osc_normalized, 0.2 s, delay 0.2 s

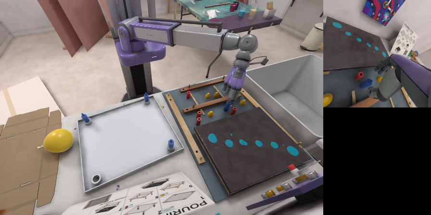R 737 322 113, 0 0 -100, 71 -71 0, 46, tips 15 17 122, 24 78 123, 7 78 123, -9 32 78, -18 32 70. Base. Camera 1109 -143 639, -62 19 -76, 33 94 -3

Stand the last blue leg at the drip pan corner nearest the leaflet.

[-0.007, -0.002, -0.057, 0.000, 0.000, 0.000, 0.10, 0.005, 0.016, 0.000, 0.000, -0.015, -0.001, 0.000, -0.024, 0.000, 0.000, 0.000, 0.000, 0.000, 0.000, 0.000, 0.000, 0.000, 0.000]
